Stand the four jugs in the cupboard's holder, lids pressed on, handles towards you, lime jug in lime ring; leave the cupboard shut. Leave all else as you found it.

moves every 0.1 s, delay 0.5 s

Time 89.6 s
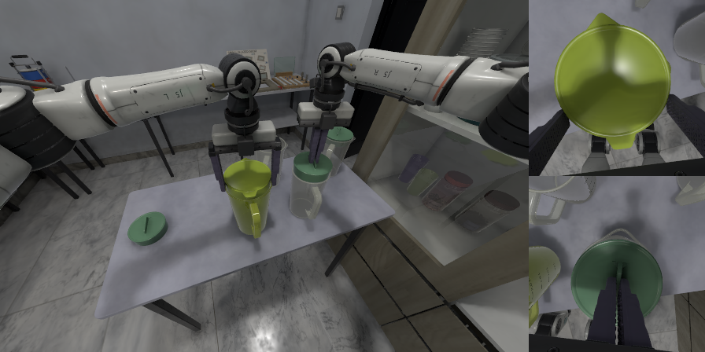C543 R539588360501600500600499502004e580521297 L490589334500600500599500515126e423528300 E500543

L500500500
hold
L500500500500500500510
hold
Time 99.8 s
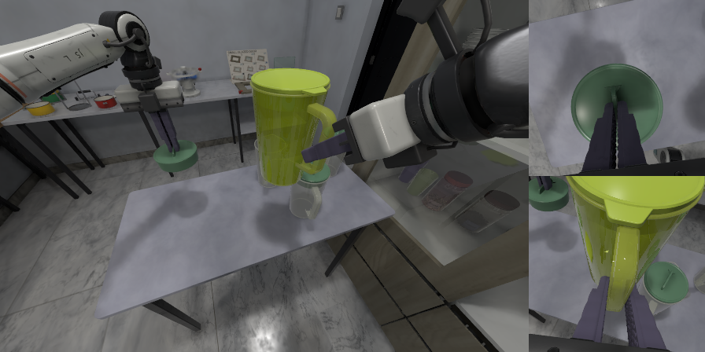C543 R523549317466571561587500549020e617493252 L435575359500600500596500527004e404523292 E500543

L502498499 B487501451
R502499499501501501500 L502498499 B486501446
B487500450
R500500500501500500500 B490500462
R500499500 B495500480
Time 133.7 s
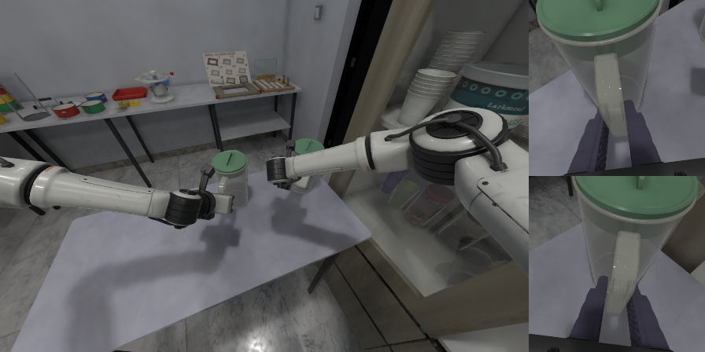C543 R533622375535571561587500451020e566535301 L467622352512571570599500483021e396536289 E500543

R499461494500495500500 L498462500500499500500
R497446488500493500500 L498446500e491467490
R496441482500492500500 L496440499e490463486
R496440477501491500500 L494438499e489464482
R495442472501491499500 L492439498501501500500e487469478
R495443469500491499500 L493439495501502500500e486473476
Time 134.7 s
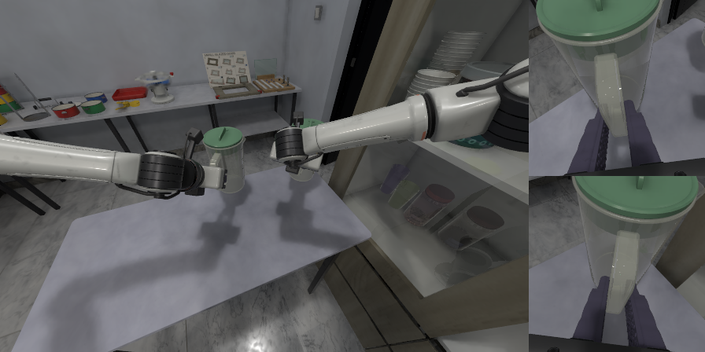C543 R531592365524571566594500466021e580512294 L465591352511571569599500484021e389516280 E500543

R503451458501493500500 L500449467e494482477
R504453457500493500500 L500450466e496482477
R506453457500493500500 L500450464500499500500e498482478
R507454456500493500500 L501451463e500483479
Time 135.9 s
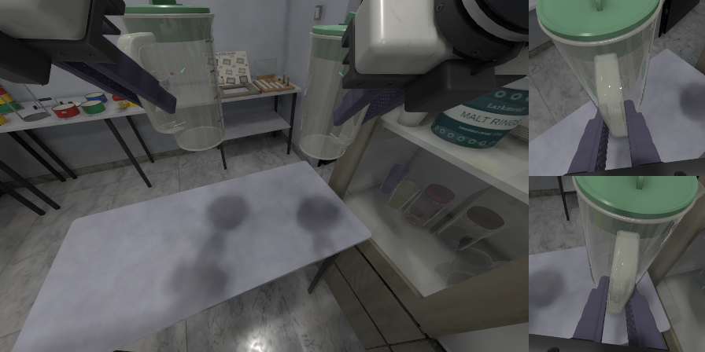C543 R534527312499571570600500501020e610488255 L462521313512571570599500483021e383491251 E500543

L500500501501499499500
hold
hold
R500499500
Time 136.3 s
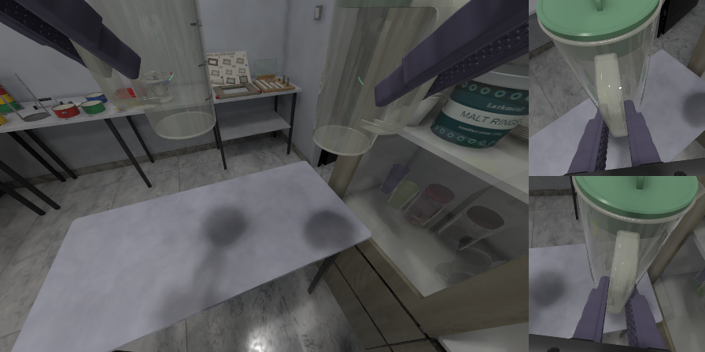C543 R537518301496571570600499506021e612487250 L463511304511571569599500484021e385489251 E500543

B500500496
B499500490
B499500484
B499500477
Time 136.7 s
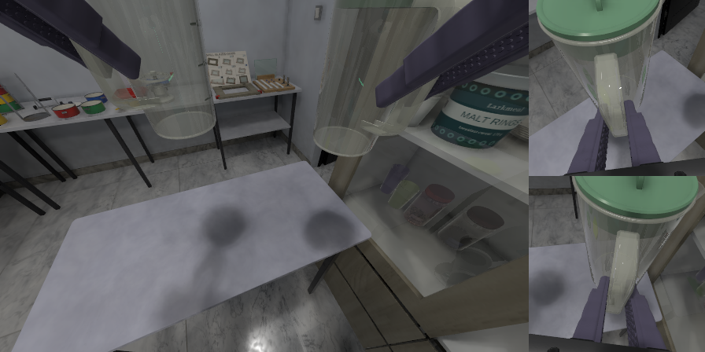C543 R537518301496571570600499506020e612487250 L463511304511571570599500484021e385489251 E500543

B499500470
B498500464
R501499499 L501499500 B498500458
B498500452
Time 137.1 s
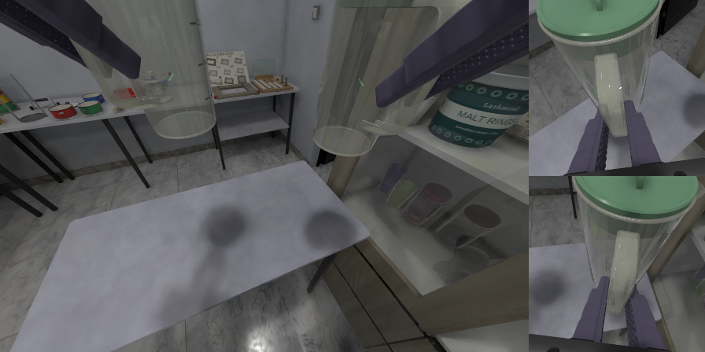C543 R537518301496571570600499506020e613487249 L463511304511571570599500485021e385489252 E500543

B498500446
B497500441
B497500437
B497500433
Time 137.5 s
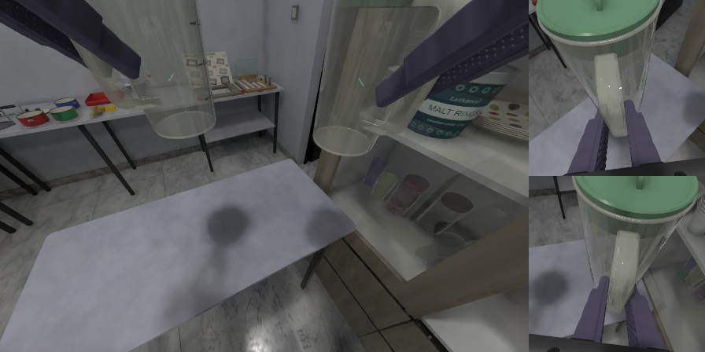C543 R537518301496571570600499506020e613487248 L463511304511571570599499485021e386489253 E500543

B497501429
B496501426
B496500423
R501499499 L501499499 B496500421
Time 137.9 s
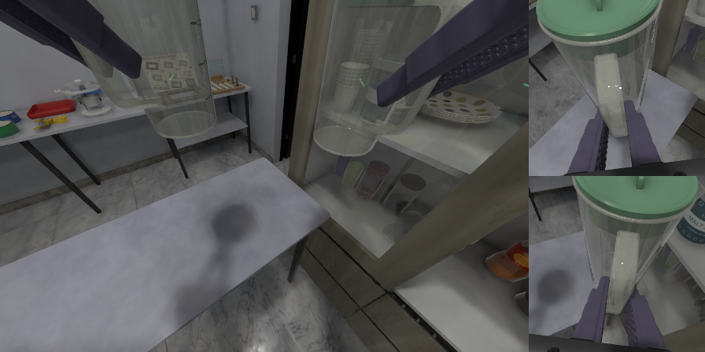C543 R537518301496571570600500506020e614487247 L463511304511571570599500485021e386489254 E500543

B496500419
R500500500 B496500418
B497500418
B497501418
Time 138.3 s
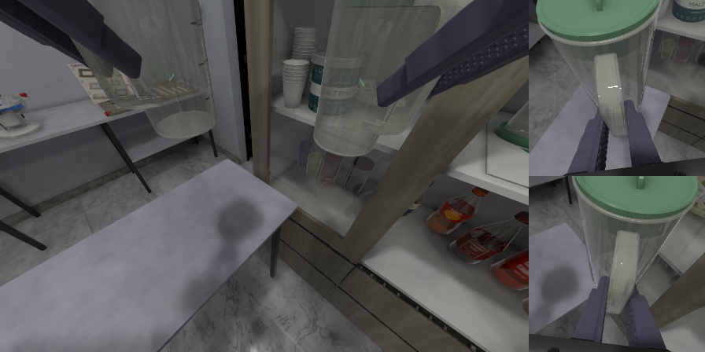C543 R537518301496571570600500506020e614487246 L463511304511571570599500485021e387489254 E500543

B496501418
B496500419
B496500421
L500499500501500501500 B496500424
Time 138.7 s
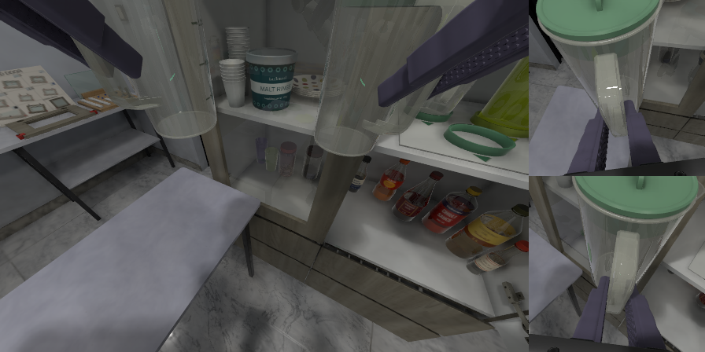C543 R537518301496571570600500506020e614487246 L463511304511571570599500485021e387489255 E500543

B497500426
B497500429
B497501433
B497501438
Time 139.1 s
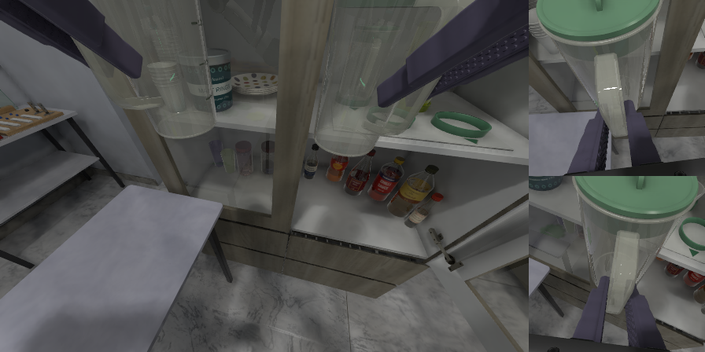C543 R537518301496571570600500506020e614487246 L463511304511571570599500485021e387489254 E500543

B497500443
B498500448
B498500453
R499499500 B498500459
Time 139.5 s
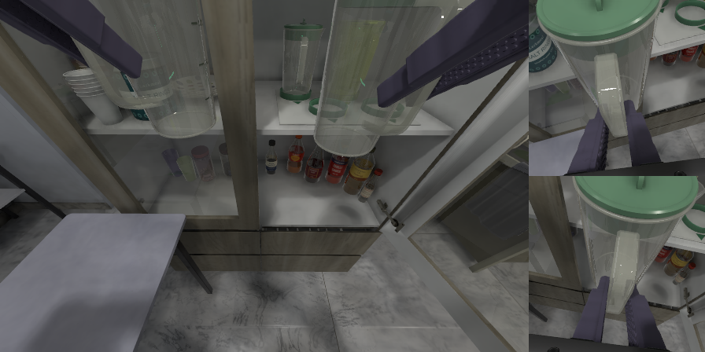C543 R537518301496571570600500506020e614487247 L463511304510571570599501485021e387489254 E500543

B498500465
B499500471
L499500500 B499500478
L499500500 B499500485
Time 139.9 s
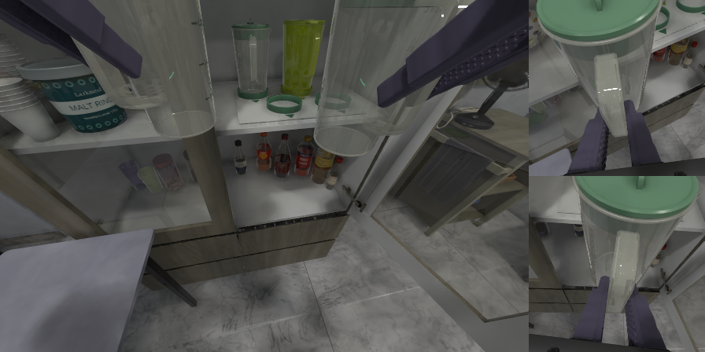C543 R537518301496571570600500506020e613487248 L463511304510571570599501485021e386489253 E500543

R499500500 B500500491
hold
L500499500500500499500
hold
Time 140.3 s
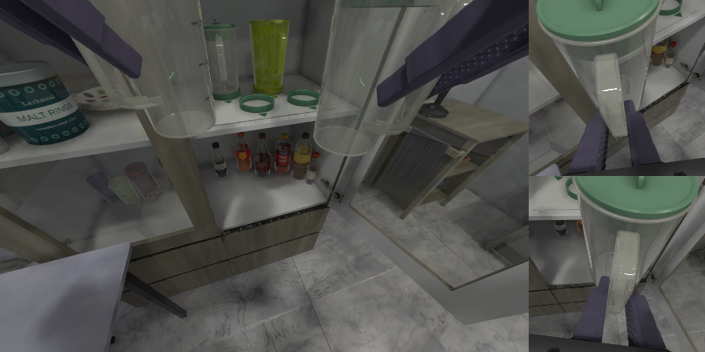C543 R537518301496571570600500506020e613487249 L463511304510571570599501485021e386489252 E500543

hold
L500500500501500500500
L500500500
hold
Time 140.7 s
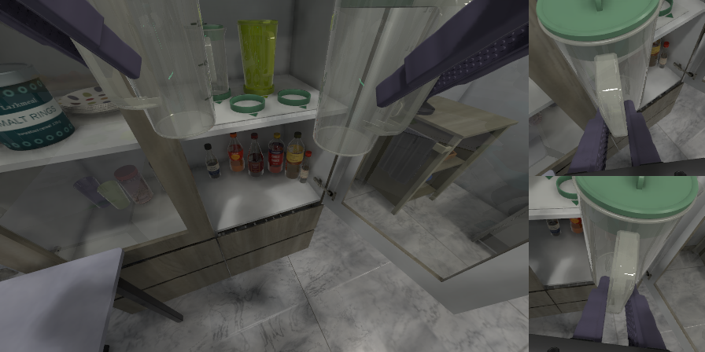C543 R537518301496571570600500506020e612487250 L463511304511571570599500485021e385489251 E500543

hold
R500498518500493500500 L502500505500499500500
R501497537500486500500 L506501513500497500500
R503497551500483500500 L517504528500495500500
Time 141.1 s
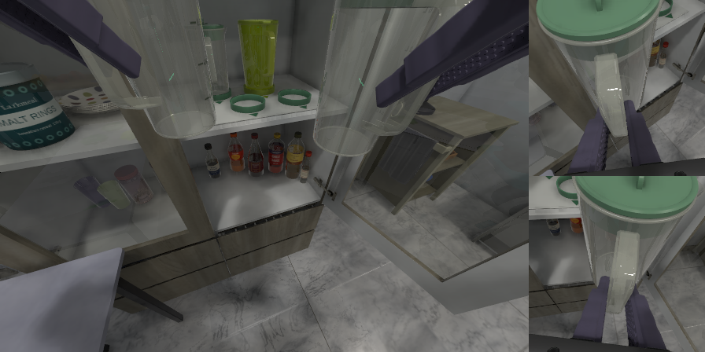C543 R537518301496571570600500506020e612487250 L463511304511571570599500485021e385489251 E500543

R503496557501483500500e510524515 L526506540501493500500
R504495559502484501500e505520515 L529506544501492500500
R504494560502484501500e500516518 L530505545501492499500
R503495560501484500500e494512521 L530505545501492499500
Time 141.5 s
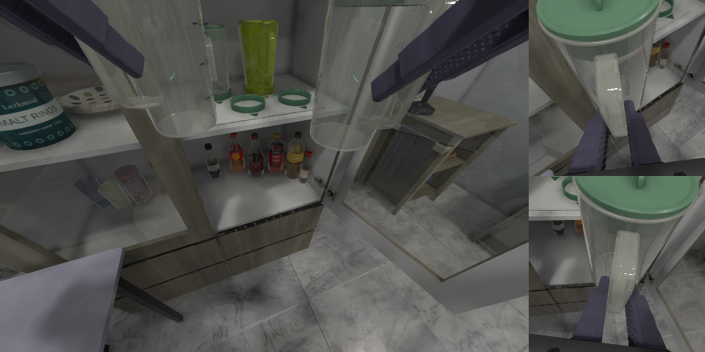C543 R537517312487572568598499520020e616492253 L465512308509571570599500488021e387488253 E500543

R503496559501485500500 L529506545501492500500
R503496559502486500500 L527506546501492500500
R504496559502488501500 L525506547502492499500
R505499559502493501500 L521507549502493499500
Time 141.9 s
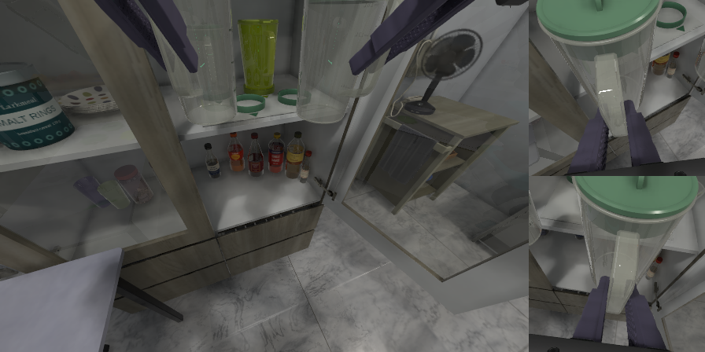C543 R538516335471572563591500541020e618501261 L476514325501572570600500499021e403482264 E500543

R505503557502500500500 L518507551501493500500e542509519
R502511550501512500500 L513508552501494500500e541512518
R498517543501520500500 L509509552502494500500
R490517545502517500500 L503509553502495500500
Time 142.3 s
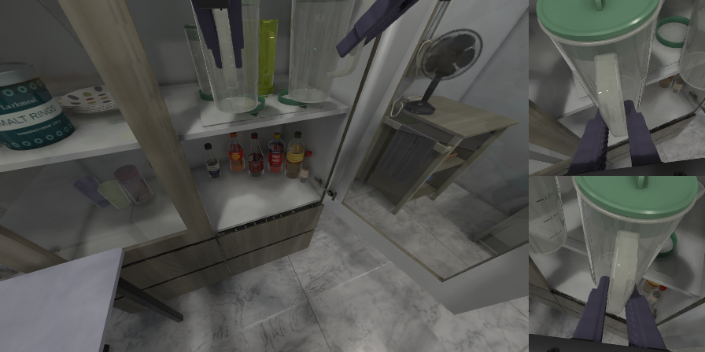C543 R540515361458572555580500560020e610504273 L488517345492572569599500512021e423481275 E500543

R483515551502510501500 L498509552502497500500
R482513547501504501500 L493509545502498500500
R485508536 L492507534
R491502518 L495501517502499500500
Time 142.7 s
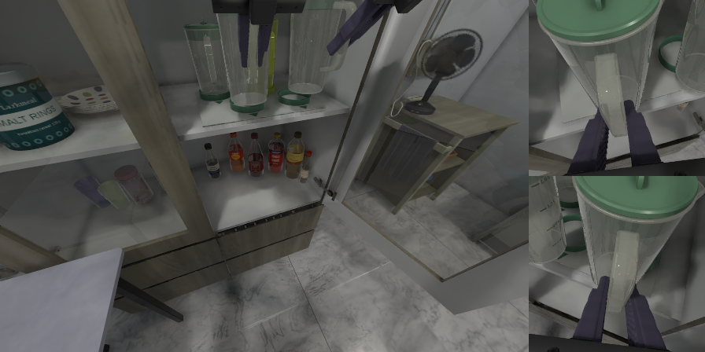C543 R542520383467572561587500548020e598504283 L494522368485572568598500522021e442487284 E500543

L498498505
L500498500501500500500
hold
hold
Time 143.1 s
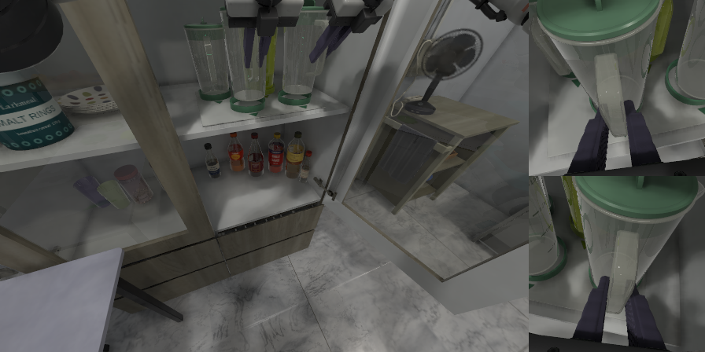C544 R536527404472572564591500541020e576507293 L492526388482572567597500526021e454497289 E500543

hold
R499498500
R498498500 L500498500
hold
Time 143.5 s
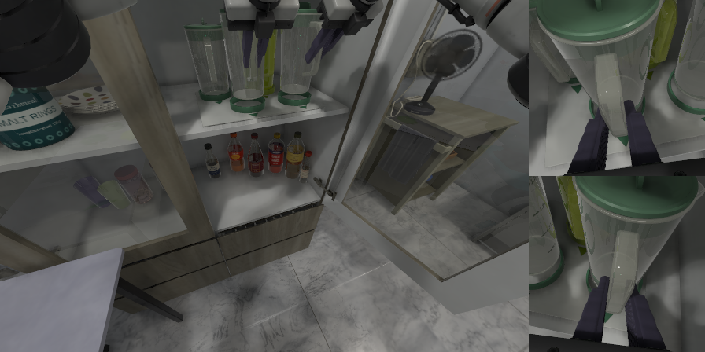C543 R536526404472571565591499540020e574507294 L492526389482571568596499526021e455498290 E500543

hold
hold
R502503497 L500503496
R504508494 L500508493
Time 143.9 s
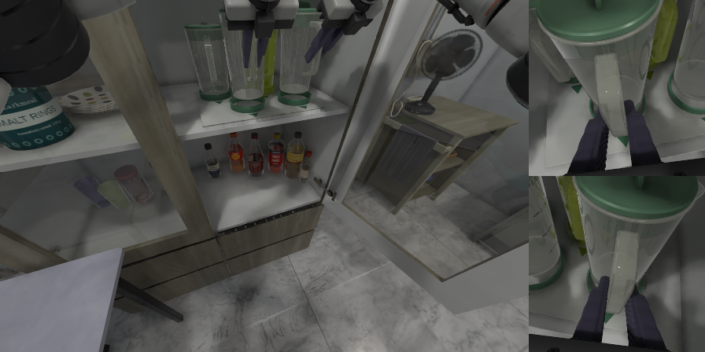C543 R535526404472571564591500541020e573507294 L492526389482571568596499526021e455498290 E500543

R504511496 L500510495
R501511498 L500511498
R499511500 L500512499
R499510500 L499511500
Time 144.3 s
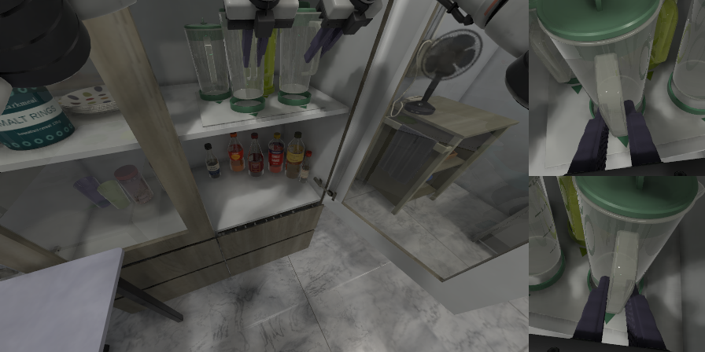C543 R535527404472571565591499540020e575507294 L492527388482571568597499526021e454498290 E500543

R500509499 L500509500
R501507499 L500507499
R501504500 L500504499
hold
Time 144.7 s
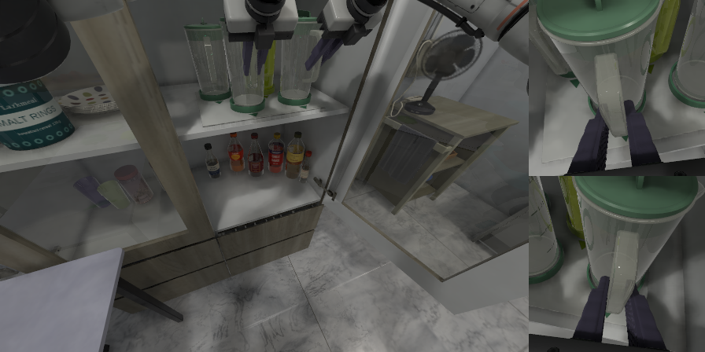C543 R536532403472571565591499541020e581510293 L492532387482571568597499526021e450498290 E500543

hold
R500500500500500500536 L500500500500500500536
hold
hold
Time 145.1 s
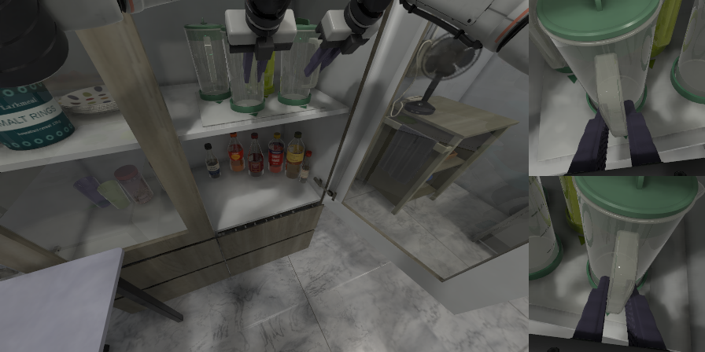C543 R536535403472571565591500541021e583511293 L492535387482571568597499526021e449499291 E500543

hold
hold
hold
hold
hold
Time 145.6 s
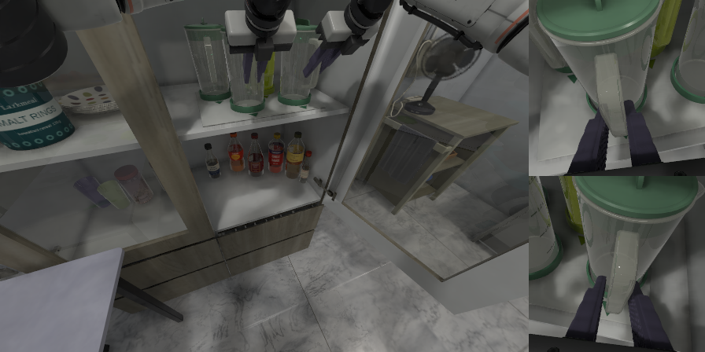C543 R536535403471571565591500541050e583511293 L492535387482571568597499526021e449499291 E500543

R501496497 L501496496
R504489490 L503489490
R508480482 L505480482
R511474476e519483485 L507473474
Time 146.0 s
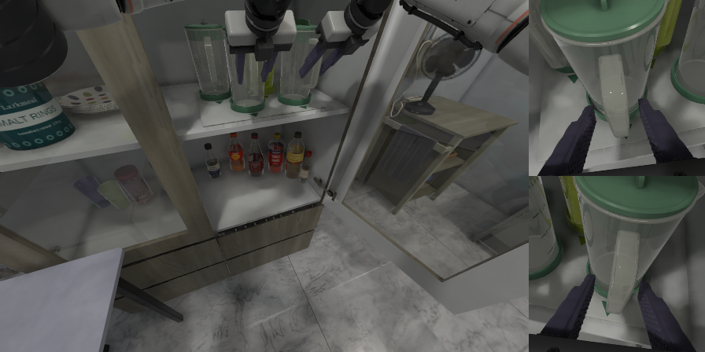C543 R536535403472571565591500541056e583511293 L492535387482571568597499526057e449499291 E500543

R513477471e525485481 L506477474
R515487465500500500500e534494479 L505488479499500500500
R520497460502500501500e545502473 L503497482499501500500
R526501455503499502500e553509464 L501500480499502500500
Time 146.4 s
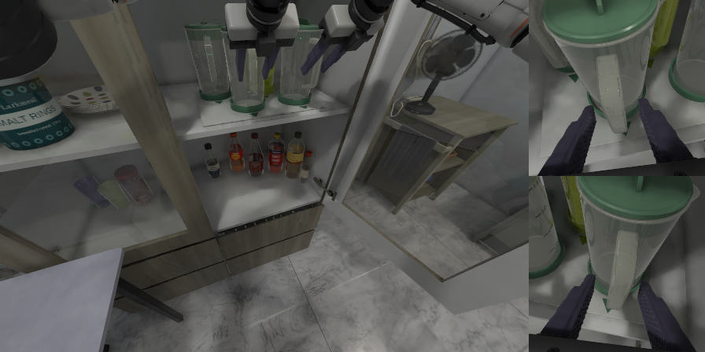C543 R538531398472571565591500540056e587509291 L493530382482571568597499526057e448495289 E500543

R531503452505498503460e554516459 L498499477499503500500
R532504452506498504460e551522454 L495500477498504500500
R534507453507498504460e546527450 L493501478498505500500
R535508455508498504500 L492501479498505501500
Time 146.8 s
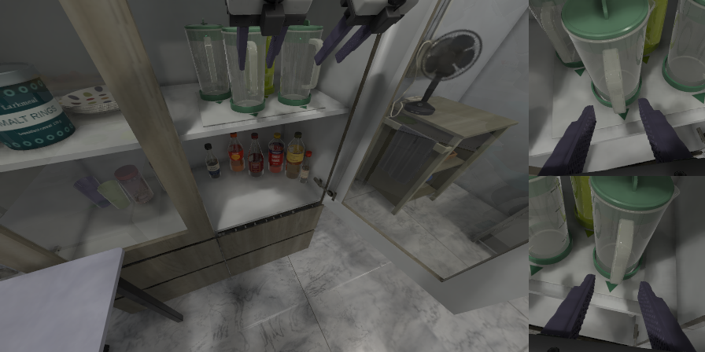C543 R545524383472569566592499540056e603505280 L496524372483571568597499525057e446490285 E500543

R536509456509497505500 L491501479497505501500
R538510457509497505465 L491502479497506500500
R538511458509498505500 L489503480497506500500
R538510459509498505500 L488502481498506500500
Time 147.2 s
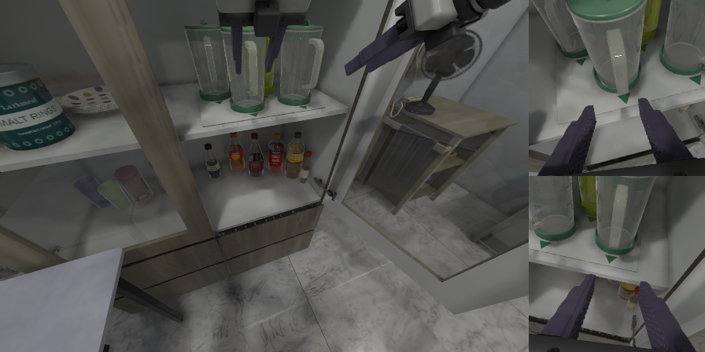C543 R559526362467561572591500542056e625515260 L493524362487572568598500519057e436486283 E500543

R540510459508498504500 L488502481498506500500e477498490
R541509459507498504500 L488502481497506500500
R541509459506498503500e487538447 L487502481497506501500
R541509459505499502500e483538455 L486503481497506501500
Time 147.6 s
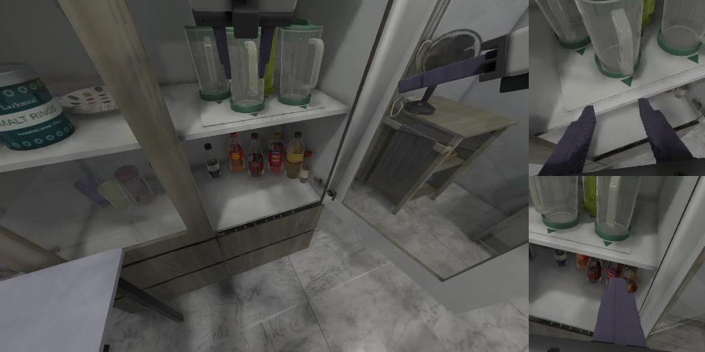C543 R575530343460547579589500545000e637533232 L489525353492574566599501511057e426485280 E500543

R542509459504499502500e480536462 L486503482497506500500
R544508459503499502500e480531470 L486503482497507500500
R544508460502500501500e482524477 L486503482498507500500
R545508460501500500500e485518483 L486503482497506500500
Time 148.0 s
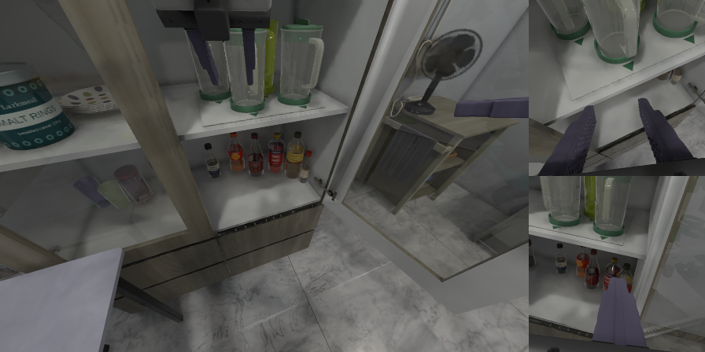C543 R593534325456534583588500547000e635550206 L484526345498576565600501501057e415485276 E500543

R545507460500500500500e488512487 L486502482497506501500
R546506460499501500500e492506491 L486503483497507501500
R547506461499501499500e496502494 L485503483498507500500
R547506461498501498500e499497496 L485503483497507500500
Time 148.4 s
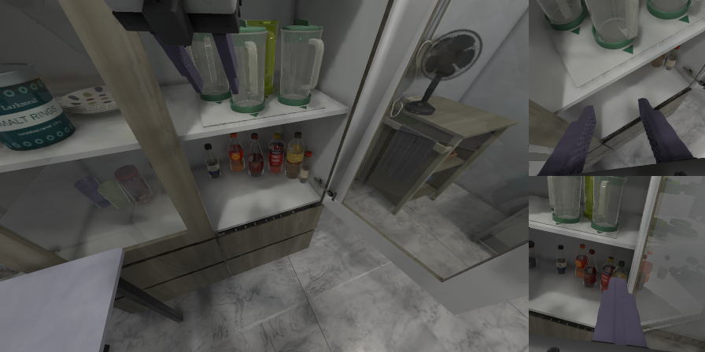C543 R611538306455528585588500547000e626564191 L477527337505578562600501490057e404488272 E500543

R548506462498501498500e503492499 L485503483497507501500
R550507465499500497500e507489504 L485504482497507501500
R553507471500499494500e513483511 L485503483497506500500
R556507480503497490500 L484503484498506500500
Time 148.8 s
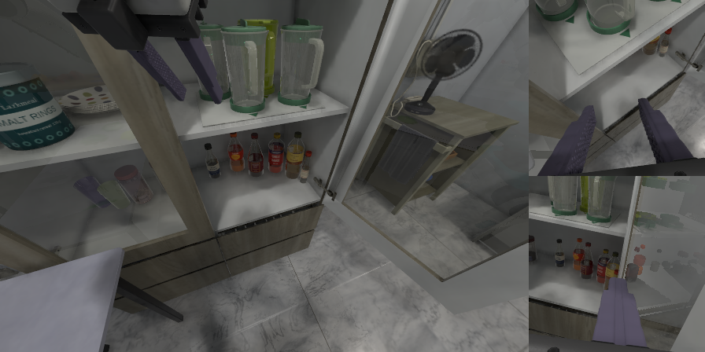C543 R631540289456528585589500546000e622568187 L471528329511581558598501480057e394492267 E500543

R551507499507493485500e523469526 L484503483498507501500
R540506525512488480500e525466539 L485503483497507501500
R526505546515486477500e522471548 L484503484497507500500
R512504556516485476500e517474551 L484504484497507500500
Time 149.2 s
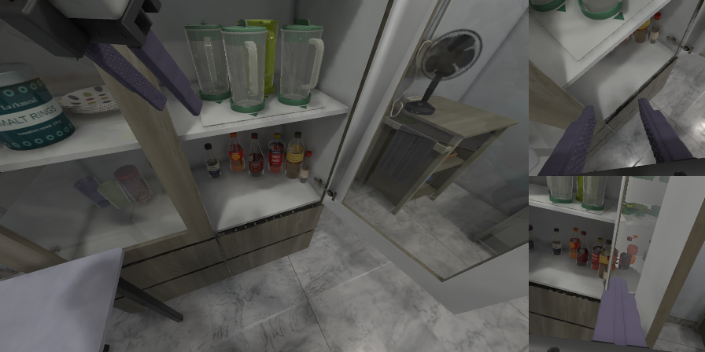C543 R652543273457531585588495547000e625564189 L464529321516583554595501470057e385497262 E500543

R497502546514487479500 L485504485497506500500
R485501525510491485500 L488502488498505501500
R483501509506495491500 L492501491499503501500
L497501495499501500500
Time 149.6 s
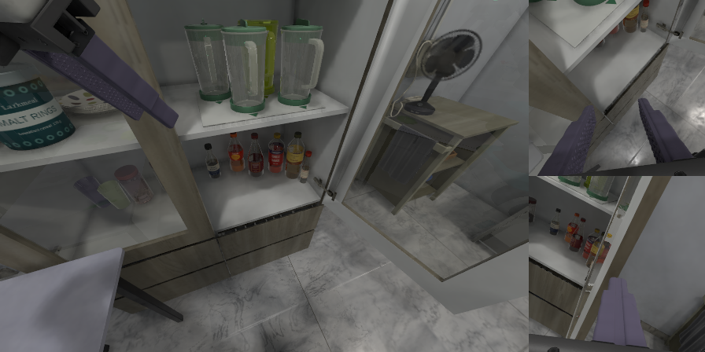C543 R670546281451529582574464557000e634551205 L457531313522584549591500459057e378503256 E500543

R498500501
R500500501500500499500
hold
hold
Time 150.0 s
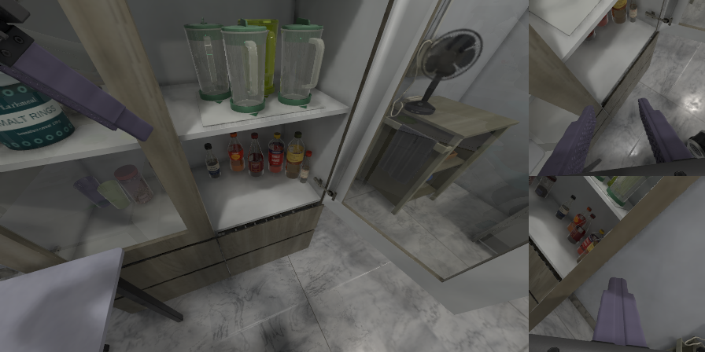C543 R665547294445528579554440559000e636549211 L452532308525586545588499452057e373508252 E500543

hold
hold
R502501501
hold
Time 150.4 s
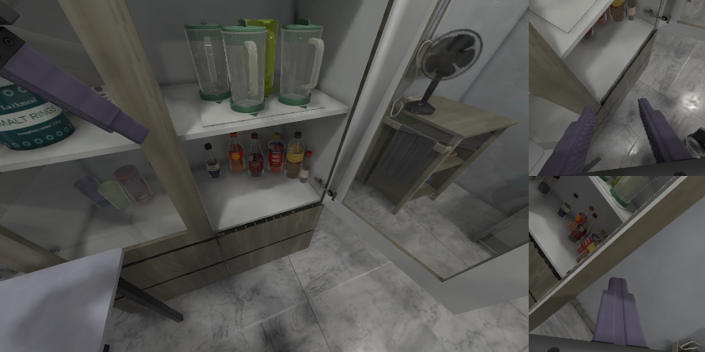C543 R665547294445528579553439559000e636549211 L452532308525586544588499452057e373508252 E500543

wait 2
R492500495499500501500
R482500489497499501500
R465499480491496502500
R448499473485492504500e491512476
